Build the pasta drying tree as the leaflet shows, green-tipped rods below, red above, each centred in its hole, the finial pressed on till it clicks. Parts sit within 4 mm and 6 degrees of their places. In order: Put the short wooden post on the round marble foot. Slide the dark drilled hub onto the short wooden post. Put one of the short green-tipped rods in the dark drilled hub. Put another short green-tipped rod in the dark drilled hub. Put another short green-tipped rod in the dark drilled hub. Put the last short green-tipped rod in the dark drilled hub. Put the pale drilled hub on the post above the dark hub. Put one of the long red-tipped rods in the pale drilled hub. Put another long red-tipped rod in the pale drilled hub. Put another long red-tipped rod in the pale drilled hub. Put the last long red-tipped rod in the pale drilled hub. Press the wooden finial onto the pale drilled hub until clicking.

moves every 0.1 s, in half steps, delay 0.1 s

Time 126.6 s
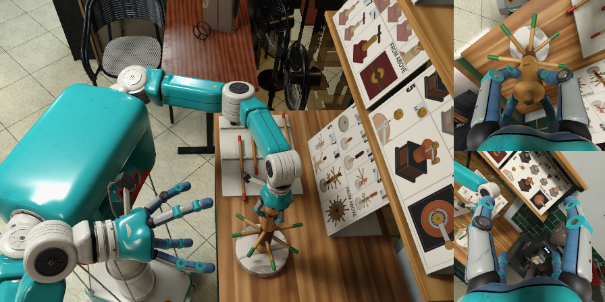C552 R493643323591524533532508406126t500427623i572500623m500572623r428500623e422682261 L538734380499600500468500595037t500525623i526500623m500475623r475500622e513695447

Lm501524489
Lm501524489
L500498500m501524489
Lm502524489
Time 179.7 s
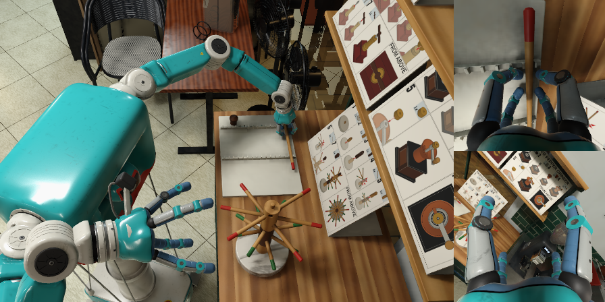C552 R493643323591524533532508406126t500427623i572500623m500572623r428500623e422682261 L567797510521598502565485575032t500523623i521500623m500477623r478500623e493710520

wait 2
L499498502i502500501
Lt500495500i496500501m500505500r505500500
L500498504
L500500504t500495500i495500500m500505500r505500500
Lt500495500i494500500m500505500r505500500
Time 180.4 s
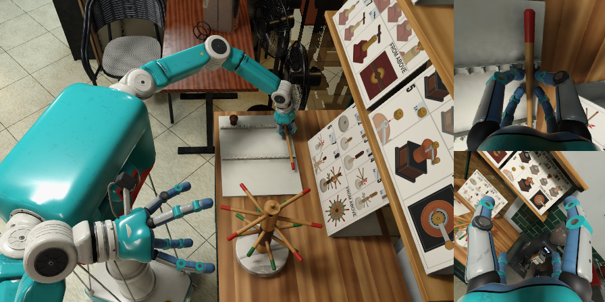C552 R493643323591524533532508406126t500427623i572500623m500572623r428500623e422682261 L567797510521598502565485575023t500518623i518500623m500482623r482500623e493710520

Lt500495500i494500500m500505500r505500500
Lt500498500i499500500m500506500r503500500
Lt500496498i494500497m500505497r505500497
Lt500491495i485500492m500513493r514500493
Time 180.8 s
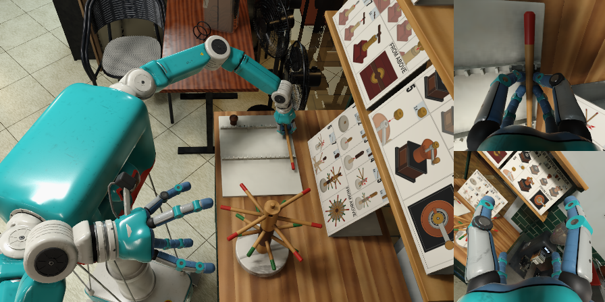C552 R493643323591524533532508406126t500427623i572500623m500572623r428500623e422682261 L567797510521598502565485575018t500516624i516500624m500484624r484500624e493710520

Lt500485491i478500486m500520487r521500487
Lt500485491i478500486m500521487r522500487
L498494499t500486492i479500487
L498480499r520500488e499482502
